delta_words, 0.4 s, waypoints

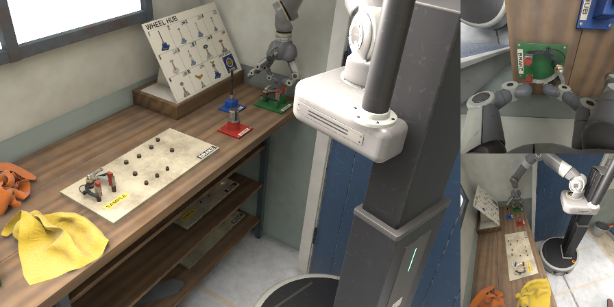R 209 678 1571, 1 100 0, -81 1 58, 18, tips 0 -21 154, 30 124 157, 0 20 160, -30 125 157. Base. Camera 768, 1 54 84, 100 -2 0

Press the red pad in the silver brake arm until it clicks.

R left 1 up 7 near 1 tipleft 1 open 7t500493512i500500500m500500500r500500500 B500500500
